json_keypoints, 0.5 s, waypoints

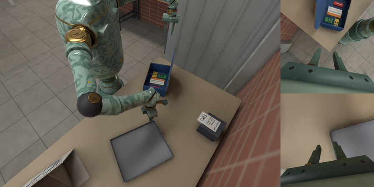R 398 -350 77, 0 0 -100, 54 -84 0, 42. L 450 251 270, -2 -26 -96, -100 6 1, 39. Base. Camera 428 -728 836, -12 57 -81, 98 18 -2
{"right": {"points": [398.2, -349.5, 196.5, 381.0, -323.6, 76.6, 414.3, -375.7, 76.5]}, "left": {"points": [452.8, 282.9, 386.2, 420.3, 253.4, 270.6, 479.5, 249.6, 270.2]}, "base": [0.0, 0.0, 0.000]}

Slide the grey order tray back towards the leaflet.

{"right": {"points": [399.1, -368.7, 180.5, 382.6, -345.0, 60.4, 416.3, -393.3, 60.6]}, "left": {"points": [453.0, 282.8, 386.2, 420.4, 253.4, 270.7, 479.6, 249.7, 270.1]}, "base": [0.0, -0.2, 0.000]}
